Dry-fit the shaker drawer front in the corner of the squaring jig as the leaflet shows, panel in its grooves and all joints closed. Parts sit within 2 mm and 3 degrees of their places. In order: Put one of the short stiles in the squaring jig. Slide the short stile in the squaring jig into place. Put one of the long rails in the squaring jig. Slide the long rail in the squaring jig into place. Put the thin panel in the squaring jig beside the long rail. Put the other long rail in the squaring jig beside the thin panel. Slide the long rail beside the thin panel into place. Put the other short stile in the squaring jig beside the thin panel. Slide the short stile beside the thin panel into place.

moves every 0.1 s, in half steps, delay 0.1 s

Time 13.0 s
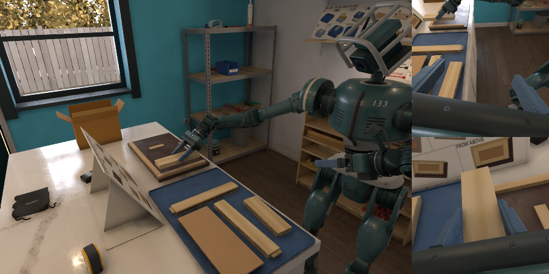C524 R462632501429555456447500585056e559615572 L590599419452544576588523542110e672624383

R492516556500500500500
R495508535
R498504515
hold
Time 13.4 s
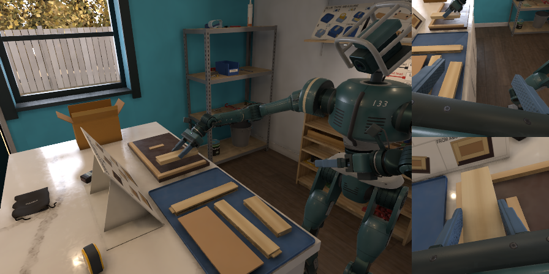C524 R460635514429555456447500585056e562611580 L590599419452544576588523542110e673624383

hold
R500500500
R500502500
R500512500
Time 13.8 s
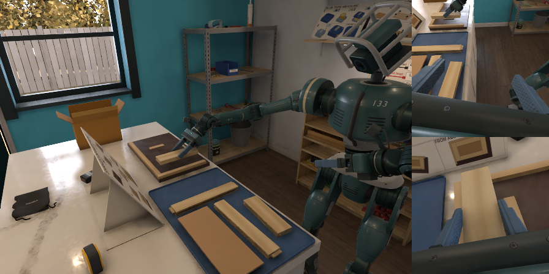C524 R460635515429555456447500585056e562611580 L590599419452544576588523542110e672624383

R500524500500498500500
R501534502
R501538502
R500532500
